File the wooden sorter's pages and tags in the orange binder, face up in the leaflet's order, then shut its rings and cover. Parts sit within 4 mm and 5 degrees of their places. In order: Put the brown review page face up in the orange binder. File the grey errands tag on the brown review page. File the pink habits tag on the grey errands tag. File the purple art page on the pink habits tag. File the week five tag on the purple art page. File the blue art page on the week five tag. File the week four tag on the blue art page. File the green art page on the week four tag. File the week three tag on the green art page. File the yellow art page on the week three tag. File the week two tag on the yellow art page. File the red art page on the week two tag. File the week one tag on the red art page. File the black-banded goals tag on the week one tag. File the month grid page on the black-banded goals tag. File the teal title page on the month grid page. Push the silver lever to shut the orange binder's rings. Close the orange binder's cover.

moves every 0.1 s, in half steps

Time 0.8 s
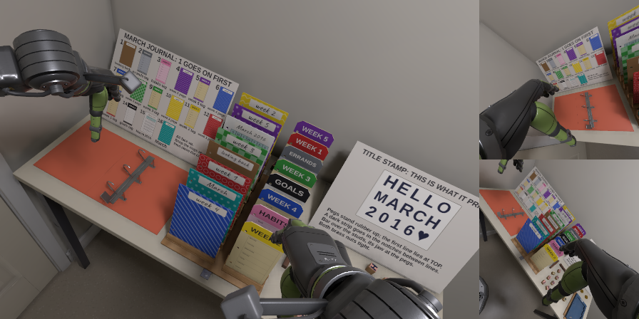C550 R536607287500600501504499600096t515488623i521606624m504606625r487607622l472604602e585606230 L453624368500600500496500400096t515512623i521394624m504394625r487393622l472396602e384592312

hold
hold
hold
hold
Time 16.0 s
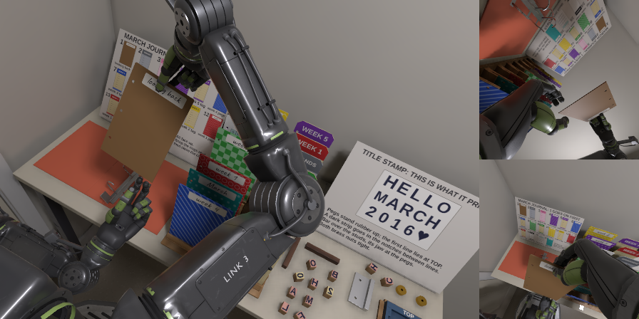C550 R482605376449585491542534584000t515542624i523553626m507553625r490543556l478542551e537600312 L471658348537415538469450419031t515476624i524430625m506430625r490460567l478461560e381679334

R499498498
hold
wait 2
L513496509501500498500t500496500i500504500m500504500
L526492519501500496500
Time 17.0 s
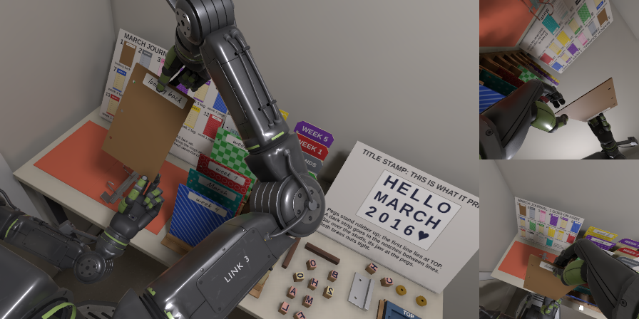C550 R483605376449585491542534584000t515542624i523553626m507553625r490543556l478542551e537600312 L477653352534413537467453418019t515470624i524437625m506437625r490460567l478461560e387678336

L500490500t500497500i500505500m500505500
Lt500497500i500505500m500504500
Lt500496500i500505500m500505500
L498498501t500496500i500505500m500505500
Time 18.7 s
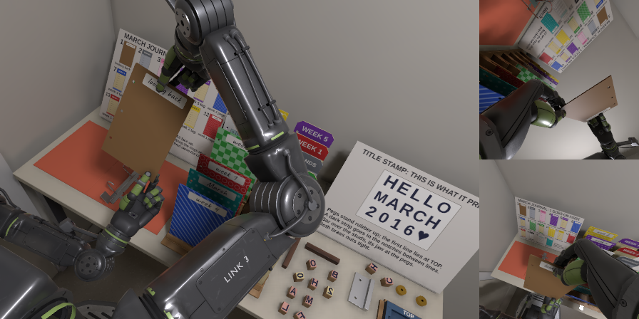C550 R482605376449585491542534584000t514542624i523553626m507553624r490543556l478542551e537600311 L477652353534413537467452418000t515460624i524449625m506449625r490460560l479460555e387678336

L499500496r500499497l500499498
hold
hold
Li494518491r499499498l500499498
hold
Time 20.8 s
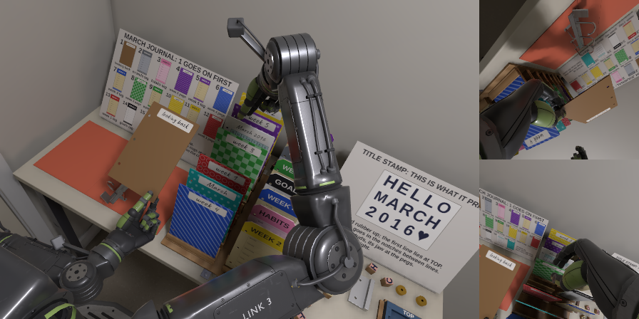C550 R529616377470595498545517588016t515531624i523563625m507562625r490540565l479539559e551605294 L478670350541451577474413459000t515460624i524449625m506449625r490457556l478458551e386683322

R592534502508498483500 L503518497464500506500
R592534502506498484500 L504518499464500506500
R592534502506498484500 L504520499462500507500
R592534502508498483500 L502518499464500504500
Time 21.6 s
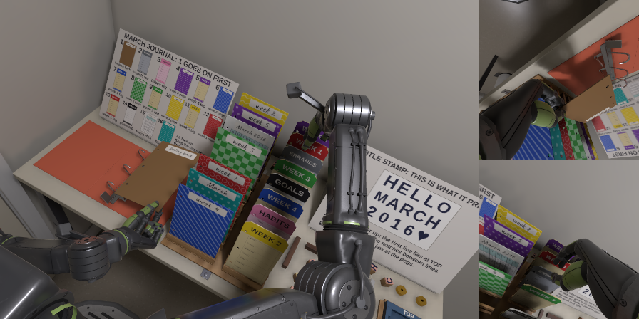C550 R570633378492600505545499589016t515531624i523563625m507562625r490540566l479539559e556612283 L481684350543501590484402508000t515460624i524449625m506450625r490457556l478458551e391684315

R504516499503500497500 L498520499
R498508499 L496512501
R498502499 L498504501500500500500
hold
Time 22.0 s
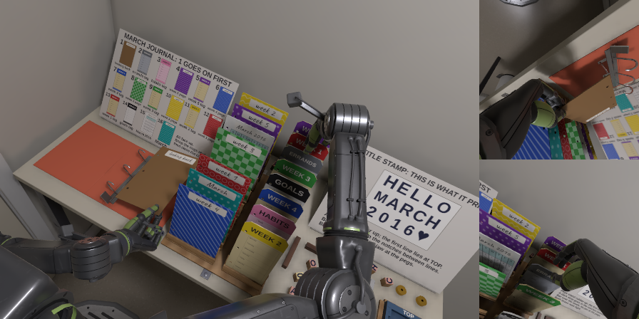C550 R571636378493600507545497589016t515531624i523563625m507562625r490540566l479539559e556613282 L481688350543503590484402510000t515460624i524449625m506449625r490457556l478458551e390684315

L498498499
L498498499
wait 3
R496498499
hold
R496496499
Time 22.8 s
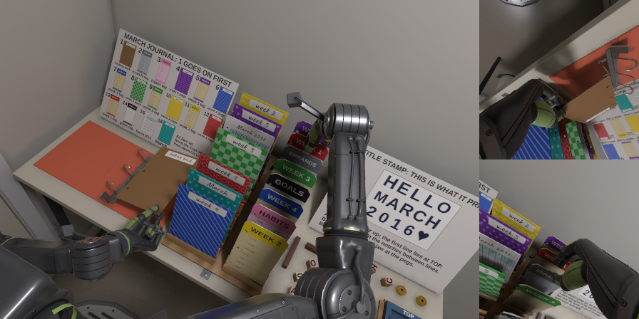C550 R571636378493600507545497589016t515531624i523563625m507562625r490540566l479539559e556614282 L481688350543503590484402511000t515460624i524449625m506450625r490457556l478458551e390684315

hold
hold
R497506497 L492508500501500502500
R496516495 L486518502503500503500
R496522493 L484522503503500503500
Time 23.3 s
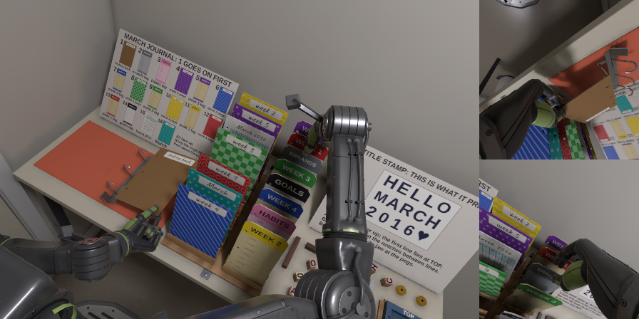C550 R571638378493600507545497589016t515531624i523563625m507562625r490540566l479539559e556614281 L480690350543503590485402510000t515460624i524449625m506449625r490457556l478458551e389685315

R494522493 L484522503503500503500
R494520495 L487518504
R497516497 L490514503501500502500
R497508497 L494512502i494519490e498500507
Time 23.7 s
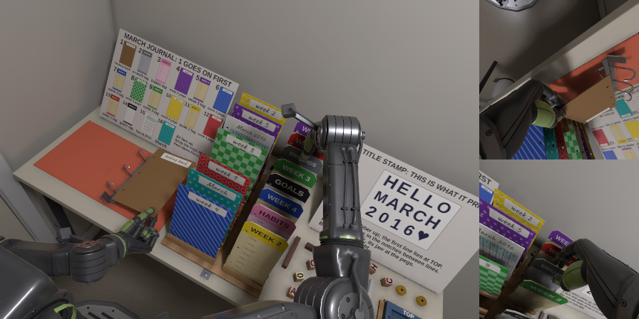C550 R570643377493600507545497589016t515531624i523563625m507562625r490540566l479539559e556617279 L477694351543502590487401509000t515460624i524449625m506450625r490457556l478458551e386685315

L496512499
L498510499
L498512499
L498514499499500498500
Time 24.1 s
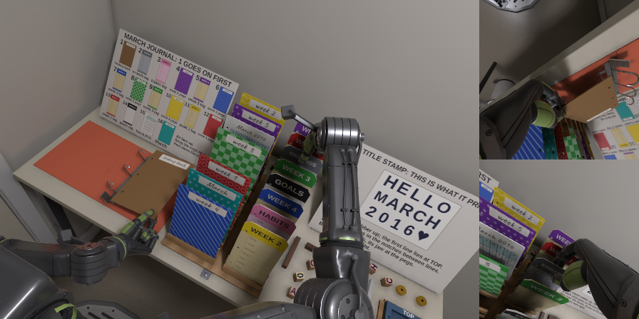C550 R570643377493600507545497589016t515531624i523563625m507562625r490540566l479539559e556617279 L477697351543502590487401509000t515460624i525450625m506449625r490457556l478458551e385685315

R498498499 L496514499498500492500
L494508502493500483500
L493502504490500480500
L494498502494500485500
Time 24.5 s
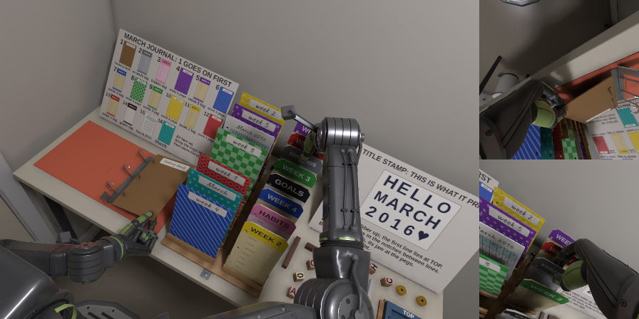C550 R571643377493600507545497589016t515531624i523563625m507562625r490540566l479539559e556617279 L477700352543503590477404514000t515460624i525450625m506449625r490457556l478458551e381685315

hold
hold
hold
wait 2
L496496501
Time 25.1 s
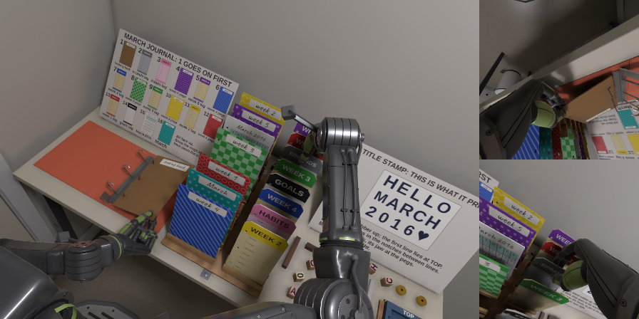C550 R571643377493600507545497589016t515531624i523563625m507562625r490540566l479539559e556617279 L476700352543502590475404514000t515460624i525450625m506449625r490457556l478458551e380685315

hold
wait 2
R496500499t500504500i500496500m500496500 Lt502482493i496510496m499508496
R496502499502500499500 Lt499500500i500501500m500501500
Rt500504500i500495500m500496500 L496498495t500502500i500498500m500498500
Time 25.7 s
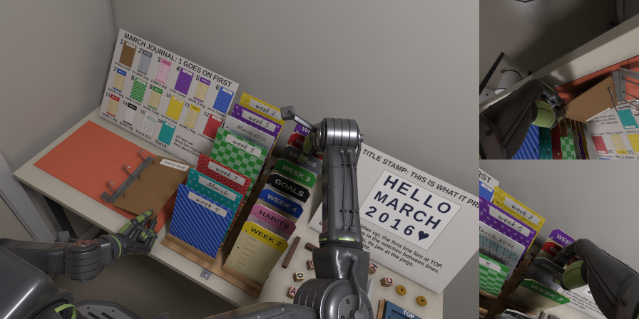C550 R570644377493600507545497589011t515534624i523560625m507560625r490540566l479539559e556617279 L476699352543502590475404514000t515461624i525449626m505449625r490457556l478458551e380685315

R497498497t500504500i500495500m500496500 L492496488t500504500i501496500m501496500e498500501
Ri500495500m500496500 L484492467t500509500i501488500m500487500r500501502l500501501e491502490
Rt500504500i500495500m500496500 L476484453t500517500i500481500m500481500r500504504l500500503e487502477
Rt500504500i500495500m500496500 L481460464502500499500t500511500i499485500m500486500r500501505l500501503e497502482
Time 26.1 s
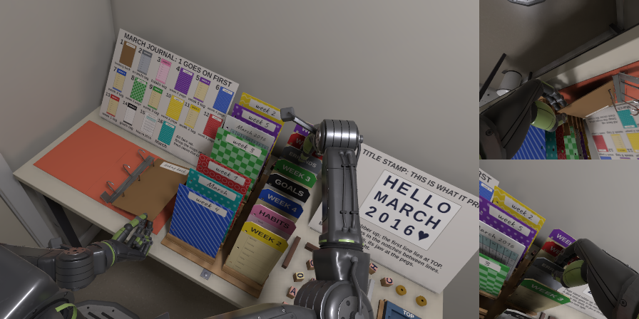C550 R570644377493600507545496589002t515538624i523554626m507555625r490540566l479539559e557617278 L473698346543502590475404514018t515471624i526438626m506437625r490458557l478459552e378685312

Rt500504500m500496500 L492440488506500500500i498492500r500501503l501503504e512502497
R498494501t500506498i499496498m499498499 L498438501516498499500r500499505l501502505e515500502
R499486502t502520491i498490495m499492495r500501498l500500498 L499446504529498498500l500500503e510500505
R499462504t504532483i496485492m498487491r500500497 L497460505535498498500l500499503e500500508
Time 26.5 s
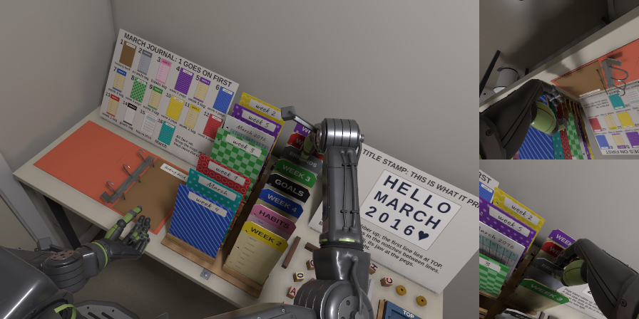C550 R571643377493600507545496589000t515540624i524552625m506553625r490540566l479539559e556617279 L473685345542491590474403503031t515477624i524430626m506430625r490459563l478461558e380685312

R499436504502500499500t505534481i496483492m499485491l501500497 L495470504537498498500r500500502l500500502e497498511
R499408502505500496500i495482491m499484491r500500497 L495472504536500496500
R498396501507500496500r500500497l501500498 L497472503534500496500r500501501
R498390501509500495500i498480490l500500498 L497472503535500498500r500501501l501500500
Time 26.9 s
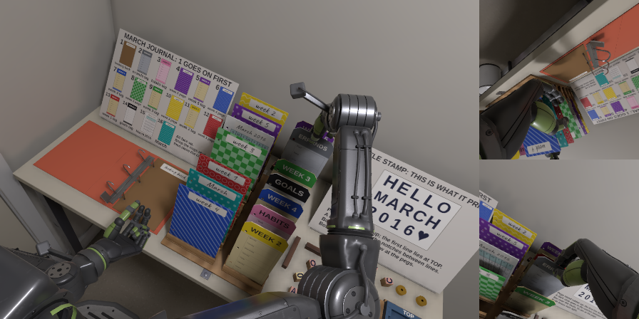C550 R571628378495599510545494589000t515542623i523553625m505552624r490540562l479539556e556610282 L472679346542469586472406480031t515477624i524430626m506430625r490459565l478461559e379685315

R499390498509500495500t504532482i495481491r500500497l500500498 L499472502535500498500
R499390498509500495500 L497472505535498498500
R495390497509500495500i495482491r500501497l500501498e491448513 L497472505535498498500e503496526
R487392498509500495500 L495472506535498498500e505494530
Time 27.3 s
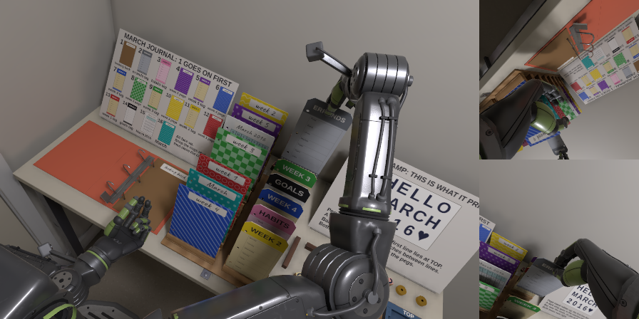C550 R571602378498598517544485588000t515542623i523552625m507553624r490540559l479540554e555600285 L472671346541445573471417453031t515477624i524430626m506430625r490460566l479461559e379684319

R474398497506500498500 L495472506536500496500
R443428496499500504500r499501498l500501498 L497472505534500496500
R413462494492500509500 L497472505535500498500
R396490495487500512500 L496470507535498498500
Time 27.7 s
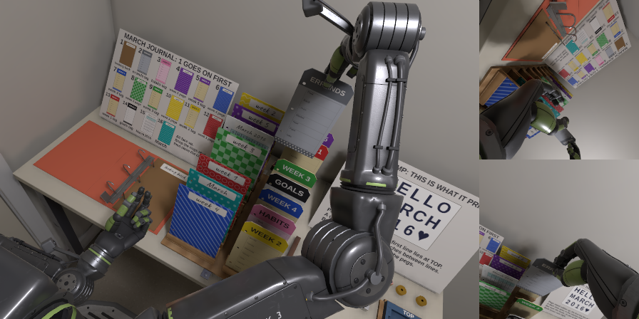C550 R560587377495598517544486589000t515542623i524552625m507553624r490541557l478541551e552592289 L472665347539426555469433432031t515477624i524430626m506430625r490460566l479461559e379683324

R394506495485500513500r500502499 L496472507535498498500
R394512493485500513500 L497476505529500498500
R394512493486498515500e484494523 L499482502520500498500
R394512493484498515500 L498490501
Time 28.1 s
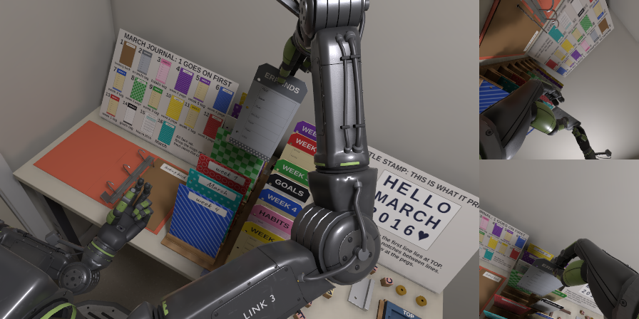C550 R536589376485599507545501589000t515542623i524552625m507553624r490543556l478541551e548591295 L472659348537416539469449420031t515477624i524430626m506430625r490460566l479461559e380681329

R394512493484498515500
R392516494486498515500
R394522495486500515500e477490528
R398528494485500513500e480492523 L498498499
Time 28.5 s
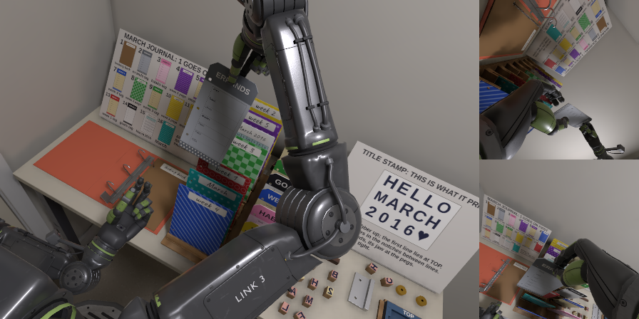C550 R513594375474597495543516589000t515542623i524552625m507553624r490543556l478541551e543590302 L472659348537415538469450419031t515477624i524430626m506430625r490460566l479461559e380681329

R400534494485498513500e478494525
R400540494486498515500e480498523
R407542494487500514500e480508525
R428532496490500509500e480512525
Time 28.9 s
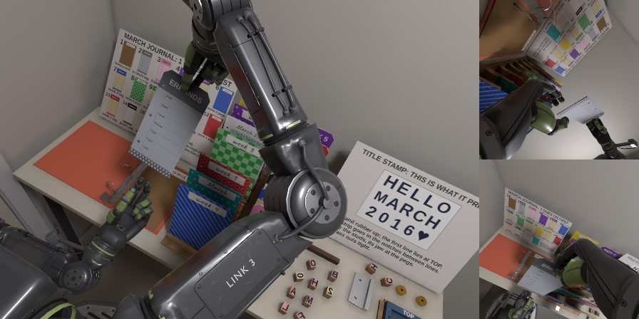C550 R492603374465592485541529587000t515542623i524552625m507553624r490543556l478541551e539590307 L472659348537415538469450419031t515477624i524430626m506430625r490460566l479461559e380681329

R453520497493498506500
R476510497
hold
hold
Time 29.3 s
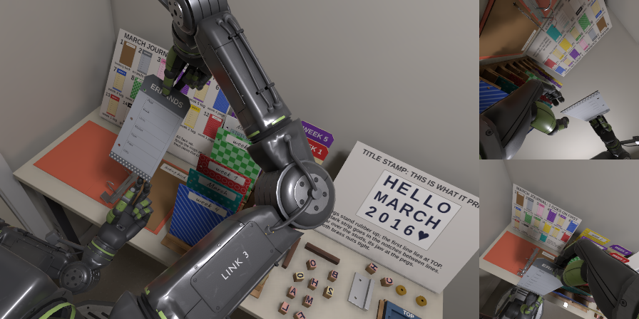C550 R485606374463591482539533586000t515542623i524552625m507553624r490543556l478541551e537591310 L472659348537415538469450419031t515477624i524430626m506430625r490460566l479461559e380681329

hold
hold
hold
R499498498
R501500498
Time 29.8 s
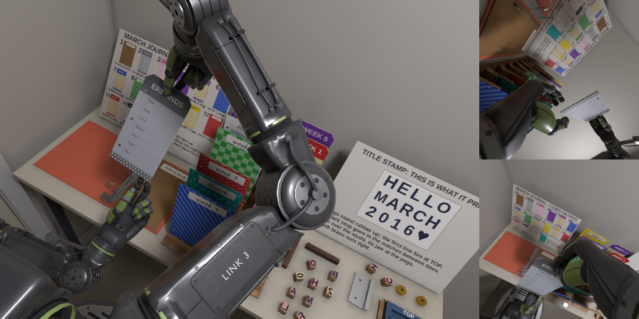C550 R486606374463591482539533586000t515542623i524552625m507553624r490543556l478541551e537591310 L472659348537415538469450419031t515477624i524430626m506430625r490460566l479461559e380681329

hold
R498498499
hold
hold
L505494509502498499500t500496500i500506500m500505500
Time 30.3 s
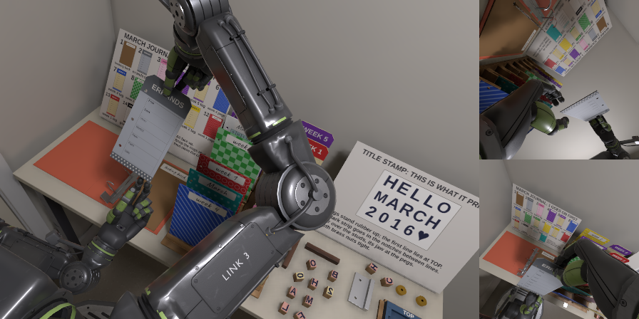C550 R486606374463591482539533586000t515542623i524552625m507553624r490543556l478541551e537591310 L472659348537415538469450419031t515477624i524430626m506430625r490460566l479461559e380681329

L512490519504498501500e515492516
L514478521504498501500t500496500i500506500e518492520
L513470517504496501500t500496500i500506500m500505500
L509472510i500506500m500505500
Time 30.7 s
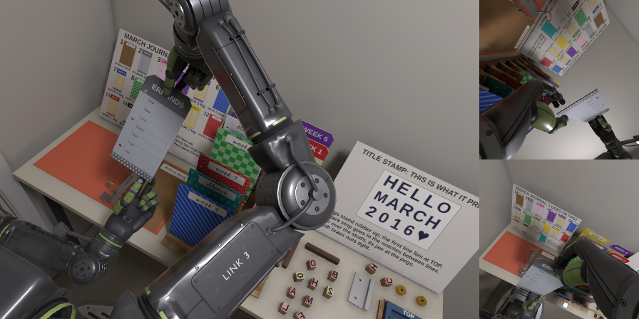C550 R486606374463591482539533586000t515542623i524552625m507553624r490543556l478541551e537591310 L475656352537414537470452417022t515473624i524436626m506435625r490460566l479461559e383680332

L506482505t500497500i500506500m500505500
L502490501t500496500i500506500m500505500
Li500506500m500505500
Rt505532482i495481490 Lt500496500i500506499m500505500
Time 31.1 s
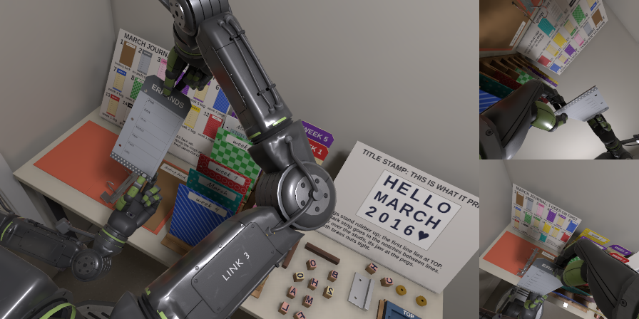C550 R486606374463591482539533586000t515542623i524552625m507553624r490543556l478541551e537591310 L476653353537414536471453417009t515468624i524445626m506442625r490460566l479461559e384680333

Lt500496500i500505499m500505500
L498498499t500496500m500505500
Lt500496500m500504500
Lt500496500i499500500
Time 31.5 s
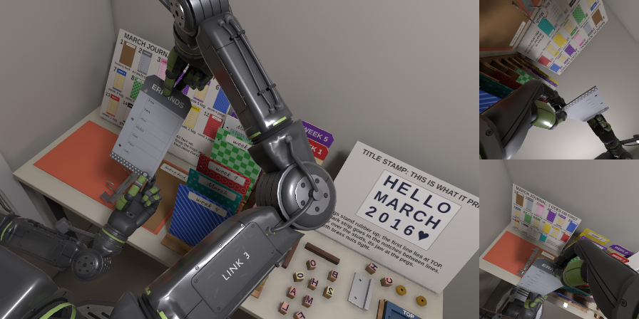C550 R486606374463591482539533586000t515542623i523552625m507553624r490543556l478541551e537591310 L476653353537414536471453417001t515464624i524449625m506448625r490460566l479461559e384680333

Lt500493498i498503499m500503498
Lt502480492i497510496m499509495r500500497l500500498
Lt504469484i496517492m499515490
Lt505467482i495518491m499516490r500500497l501500497
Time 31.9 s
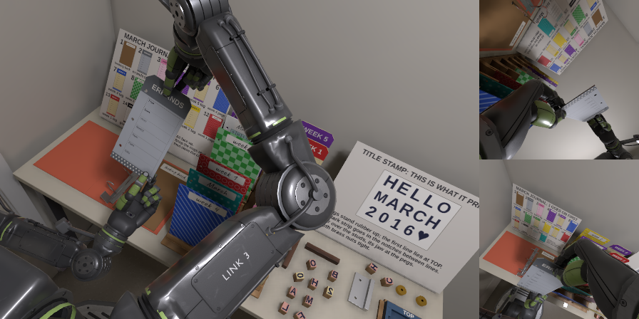C550 R486606374463591482539533586000t515541623i523552625m506552624r490543556l478541551e537591310 L476653353537414536471453417000t515460623i522449625m505449624r490460563l479461558e384680333

Li495519491m499517490r500500497
Lt505468483i496520490r500500497l501499498
Lt504468483i494519491r500500497l500500498
Lt504467482i494518491m498516490r500500497l500500498
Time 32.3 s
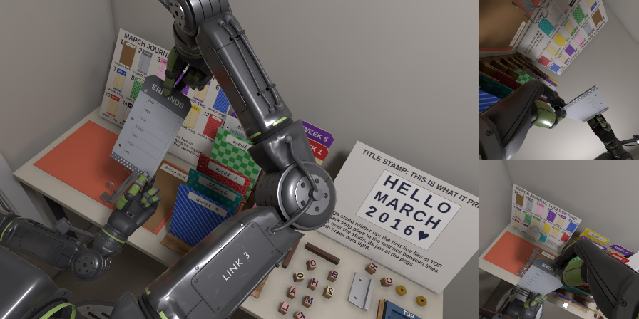C550 R486606374463591482539533586000t515541623i523552625m506552624r490543556l478541551e537591310 L476653353537414536471452417000t516461624i524450625m506450625r490460560l479460555e384680333

hold
Rt502517493i498490496m499492496 Lm498515490r500499497l500499498
R497502497t499500500i500499500m500499500 L497502497
R496504495t500498500i500502500m500502500 L494504495
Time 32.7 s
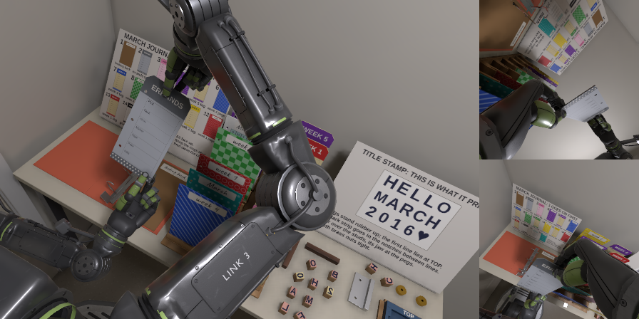C550 R486606374463591482539533586000t515539624i524553626m506553625r490543556l478541551e537591310 L476653353537414536471452417000t516461624i523450625m506450625r490459557l479460553e384680333

R494506495t500497500i500504500m500504500 L494506495r499499499l500499498
R497496497t500493500i501509500m500509500r500499502l500499501 L492512494
R507478502t500492500i500510500r500497503l501497503 L488524489498500501500
R526476497t500494500i500506500r500499505l500498505 L486534487488500501500r500499499
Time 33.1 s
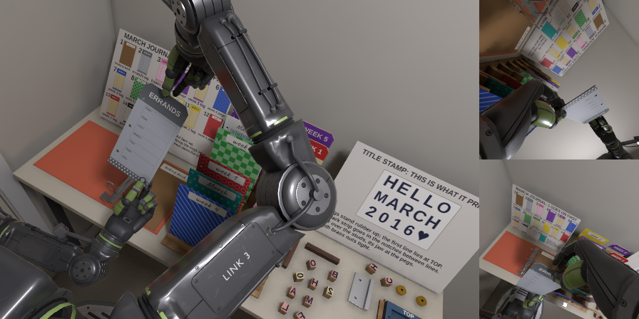C550 R487604374463591482539533586014t515532624i524562625m507561625r490541558l479539553e537591310 L474658351537415538471451418000t516461624i523450625m506450624r490458557l478459551e383681331

R551492481503500495500t500498500r500499503 L489534491476500503500
R569514465506500492500r500501505l500500502 L494530495468500503500e492508479
R573530458506500492500r500499505l500501503 L497528497464500504500e494506481
R575540455505500490500r500499505 L498528499462500505500
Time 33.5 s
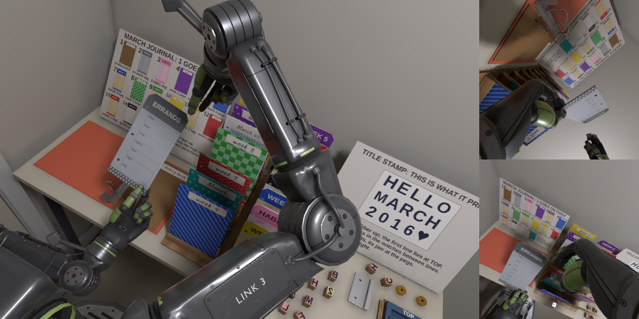C550 R500608368467593485541528587016t515531624i524562625m507562625r490541563l478539556e546594300 L473665351539426555473434430000t516461624i523450625m506450624r490458556l478459551e381682326

R573544456505500490500 L496526501464500504500
R571544457505500490500l501500501 L494526502464500504500
R568542455507498490500 L494526500464500504500
R568540455507498490500e534522417 L494526500464500504500
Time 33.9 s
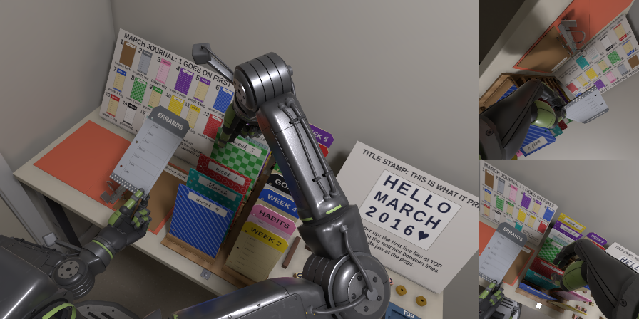C550 R518619357475596491542520589016t515531624i524562625m507562625r490540566l479540559e555602284 L473673352542449575477414454000t516461624i523450625m506450624r490458556l478459551e379684321

R570542455505500490500l500499501 L496526501464500504500e501502489
R571542457505500490500 L496526501464500504500
R571542457505500490500 L495524504464500504500
R571544457505500490500 L495526504462500505500
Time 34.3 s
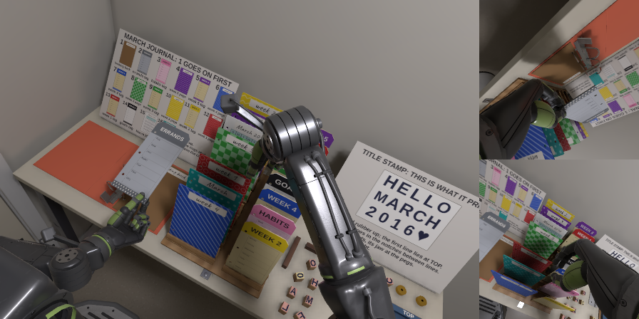C550 R535629348482598495544513589016t515531624i524562625m507562625r490540566l478539559e560606265 L472680353543473586481404480000t516461624i523450625m506450624r490458556l478459551e379684318

R571542457505500490500 L495524504464500504500t503467482m498515491r500499500
R567544458506500492500 L494530502464500504500e504502499
R563550459506500492500 L495542504466500504500
R547546470504500493500 L497542505474500503500
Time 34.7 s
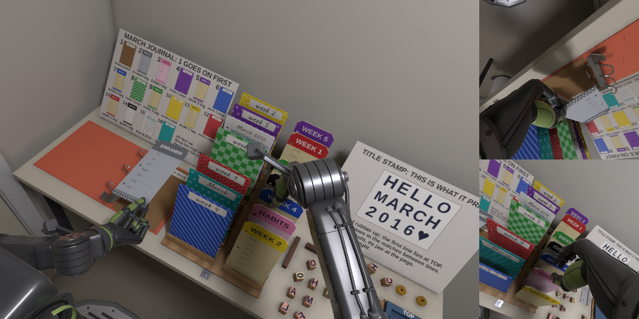C550 R549639340488599499544507590016t515531624i524562625m507562625r490540566l478539559e560609247 L472687354544496590484401503000t515461624i523450625m507450625r490457556l478459551e380685317

R520534484 L496534501486500502500
R503520495 L496520501
R498510499 L496512501
R498502501
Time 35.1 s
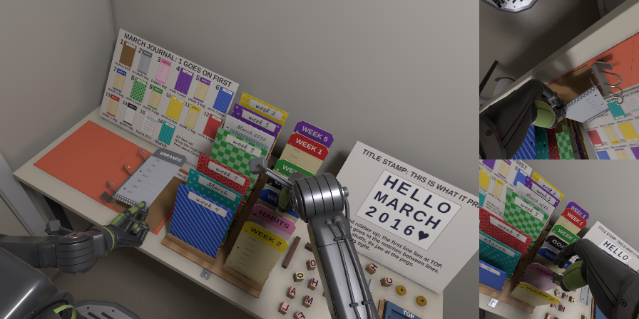C550 R552644338489599499544505590016t515531624i524562625m507562625r490540566l478539559e560610243 L471693355544502590485402510000t515461624i523450625m507450625r490457556l478459551e379685316

L498500499
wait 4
R496496499
hold
hold
hold
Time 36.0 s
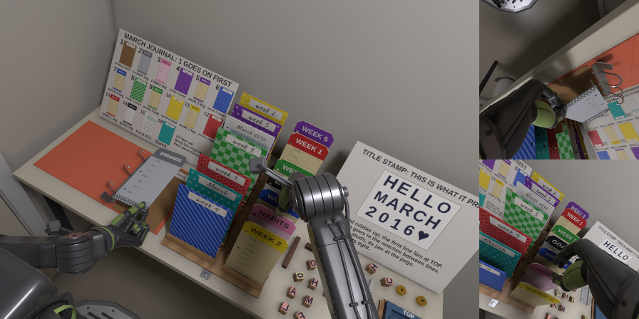C550 R552644338489599499544506589016t515531624i524562625m507562625r490540566l478539559e560610243 L471694354544502590485402509000t515461624i523450625m507450625r490457556l478459551e378685316

R495506497502500499500 L496504499
R495516497 L492510500
R494524495 L492512500499498502500
R494524495 L494508500
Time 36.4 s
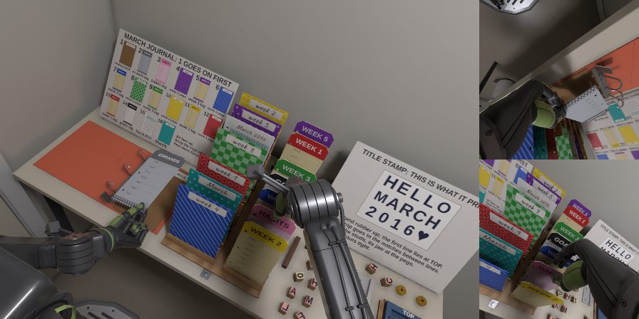C550 R551648338489599500544505590016t515531624i524562625m507562625r490540566l478539559e559610242 L470696355543503590486402510000t515461624i523450625m507450625r490457556l478459551e378685315

R494522495 L496508499
R496518495 L496512499
R497508497 L498512499
L498510499e497498505
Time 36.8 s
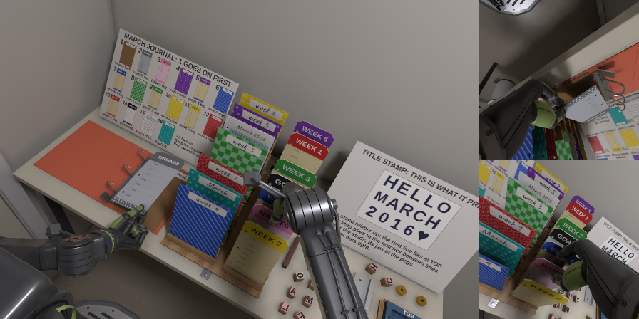C550 R551652337490599500544505590016t515531624i524562625m507562625r490540566l478539559e559611240 L470699355543503590486402510000t515461624i523450625m507450625r490457556l478459551e377685315

L498506499498500494500
L496504501495500489500
L496500501493500483500
L497498503492500481500
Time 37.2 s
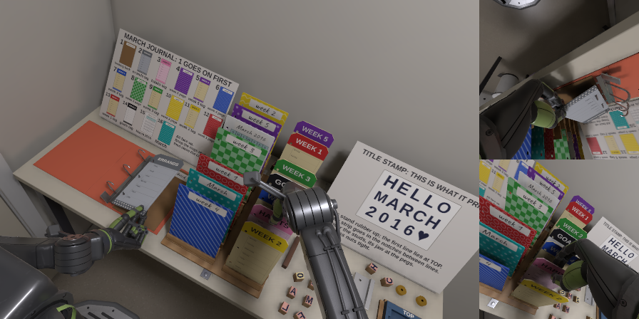C550 R551652337490599500544505589016t515531624i524562625m507562625r490540566l478539559e559611240 L470700355543503590477404514000t515461624i523450625m507450625r490457556l478459551e374684315

L496498501494500487500
Lt503468483
hold
hold
R498502499502500499500t500504500i500495500m500495500 Lt501483493i497509496m499508496
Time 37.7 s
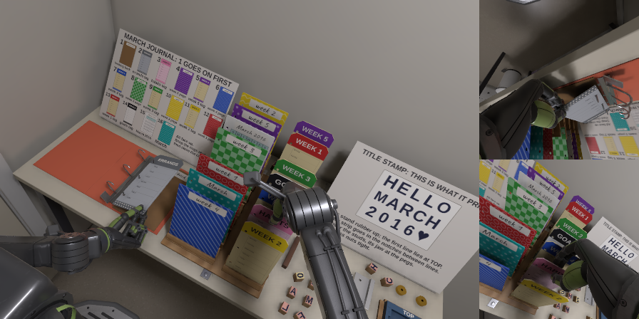C550 R551652337490599500544505590016t515532624i524562625m507562625r490540566l478539559e559611240 L470700355543503590473405516000t515461624i523450625m507450625r490457556l478459551e373684315

R496504499 L498498499t500499500i500501500m500501500
R495502497i500495500 L496496495t500502500i500498500m500498500
Rt500503500i500495500m500495500 L492496488t500504500i500496500m500496500
Rt500503500i500495500m500495500 L483492470t500509499i500488499m501487499r500501502l500501501
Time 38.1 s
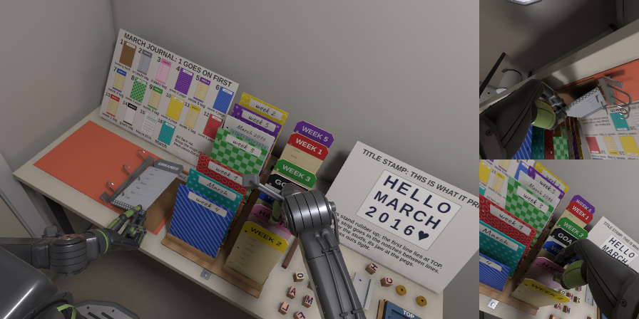C550 R551653337490599501544504590005t515536624i524556626m507556625r490540566l478539559e559611240 L469699353543503590473405516003t516465624i523447625m507447625r490457556l478459551e372684315

Rt500503500i500494500m500495500 L476482453t500517499i500479499m499480499r500500504l500502505e483502478
Rt500503500m500496500 L481458464502500499500t500511500i500484500m499485500r500501504e494502487
R498496501t500504500 L492440488506500500500t499505501r500503504e510502497
R499492502t501512496i498494497m499495497r500500499l501500499 L502438499518500499500i500499501r500502504e516502499
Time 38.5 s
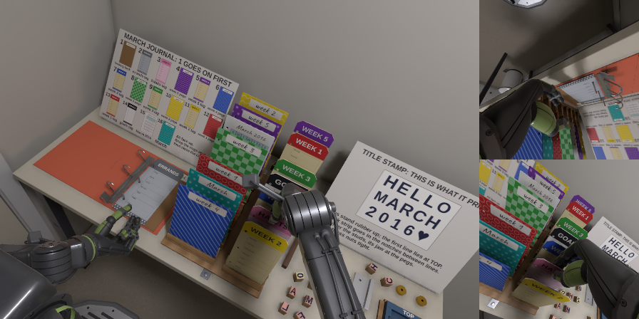C550 R551653337490599501544504590000t515538625i524552626m507552626r490540566l478539559e559611240 L466690347544500590473404513032t515477624i523429625m507430625r490459561l478461556e371685312

R499486504t503525488i496487494m498489493r500500497l501501498 L505448503530498497500r500501505l501500502e515502500
R502462506t505535480i495482490m498484489l501500497 L504460501535498498500e509502502
R502434508t505533482r500500497l501500497 L504468499535498498500r500500502e507500504
R503410512i496482491m500484490r500500497l500500498 L504472499535498498500r500500501l500500502
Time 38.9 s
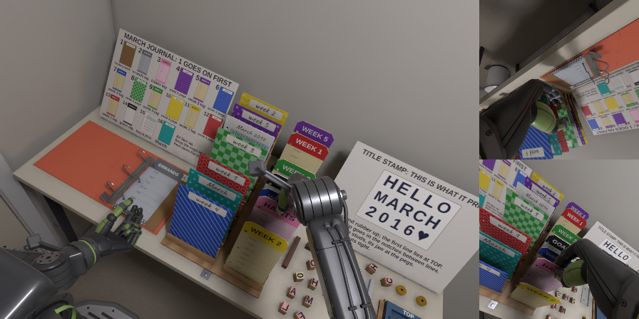C550 R552643338490599501544504590000t515540623i523551625m506551624r490540563l479539556e560610242 L468681347542476587472405488031t515476625i523430626m506430625r490460565l479461557e373685312

R504396515r500500497l500500498 L504472501537498498500
R508390519r500500497l500500498 L505472503537498498500l500500502
R508388519 L505472503535500498500
R507388517r500501497l501501498e501468552 L505472503535500498500
